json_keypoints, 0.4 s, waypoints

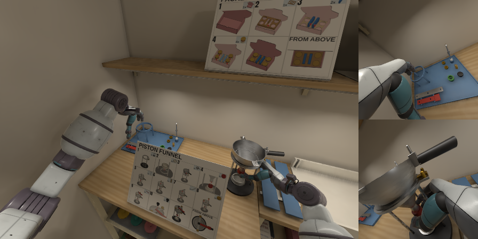R 646 -268 94, 21 85 -48, 97 -24 -1, 38, tips 22 29 153, 30 88 154, 5 87 154. L 780 331 227, -1 7 -100, -100 3 1, 119, tips 22 30 142, 30 -146 143, 5 -146 144. Base. Camera 139 9 696, 85 9 -52, 10 -99 0
{"right": {"points": [620.4, -370.4, 151.0, 617.4, -260.9, 94.0, 673.9, -275.1, 93.6], "thumb": [21.7, 28.9, 153.2], "index": [29.7, 87.7, 154.2], "middle": [5.3, 87.4, 154.2]}, "left": {"points": [780.3, 322.7, 347.0, 710.2, 332.6, 227.7, 849.2, 328.4, 226.7], "thumb": [21.6, 30.4, 141.8], "index": [29.8, -146.1, 143.0], "middle": [5.3, -146.1, 144.4]}, "base": [0.0, 0.0, 0.000]}

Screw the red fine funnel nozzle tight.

{"right": {"points": [576.6, -346.5, 151.5, 620.0, -245.5, 95.1, 665.8, -282.2, 95.2], "thumb": [22.0, 29.3, 153.2], "index": [29.6, 87.5, 154.2], "middle": [5.3, 87.3, 154.2]}, "left": {"points": [780.2, 323.2, 347.2, 710.2, 333.1, 227.9, 849.1, 329.0, 227.0], "thumb": [21.0, 30.1, 141.5], "index": [29.8, -145.9, 143.1], "middle": [5.3, -146.0, 144.4]}, "base": [-0.1, 0.1, 0.001]}
